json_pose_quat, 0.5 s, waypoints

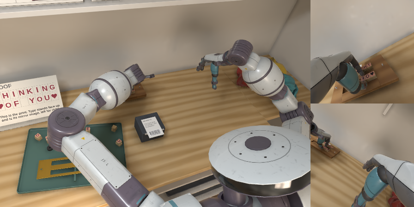R 720 -282 245, 0 0 -100, 100 0 0, 119, tips 21 -14 152, 30 130 154, 6 130 155. L 928 66 51, 4 0 -100, -100 -9 -4, 9, tips 21 -38 153, 24 -79 155, 9 -56 78. Base. Camera -13 418 1018, 60 -35 -72, -39 -91 12
{"right": {"position": [0.720, -0.282, 0.245], "rotation": [0.000, -0.707, -0.707, 0.000], "gripper": 0.119, "thumb": [0.021, -0.014, 0.152], "index": [0.030, 0.130, 0.154], "middle": [0.006, 0.130, 0.155]}, "left": {"position": [0.928, 0.066, 0.051], "rotation": [0.014, -0.737, 0.675, -0.015], "gripper": 0.009, "thumb": [0.021, -0.038, 0.153], "index": [0.024, -0.079, 0.155], "middle": [0.009, -0.056, 0.078]}, "base": [0.000, 0.000, 0.000]}

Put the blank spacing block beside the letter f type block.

{"left": {"position": [0.883, 0.095, 0.093], "rotation": [0.010, -0.683, 0.731, -0.011], "gripper": 0.013, "thumb": [0.021, -0.033, 0.153], "index": [0.023, -0.083, 0.155], "middle": [0.009, -0.053, 0.089]}}
